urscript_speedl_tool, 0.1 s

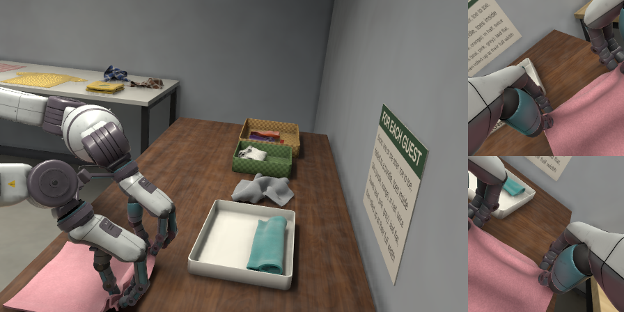R -167 547 709, 3 100 -1, 100 -3 -9, 3, tips 22 45 153, 29 69 154, 6 68 154. L -142 546 885, 3 100 0, -97 3 22, 0, tips 22 -47 153, 30 -69 155, 6 -67 154. Base. Camera 1402, 3 33 94, 100 -9 0

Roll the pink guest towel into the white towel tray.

speedl(in_tool([0.002, 0.000, -0.080, -0.10, -0.01, 0.00]), a=5) # right
rq_move(255) # right
set_thumb([0.000, 0.000, 0.000]) # right
set_index([0.000, 0.000, 0.000]) # right
set_middle([0.000, 0.000, 0.000]) # right
speedl(in_tool([0.000, -0.004, -0.080, 0.08, 0.04, 0.00]), a=5) # left
rq_move(255) # left
set_thumb([0.000, 0.000, 0.000]) # left
set_index([0.000, 0.000, 0.000]) # left
set_middle([0.000, 0.000, 0.000]) # left
set_base([0.000, 0.000, 0.00])
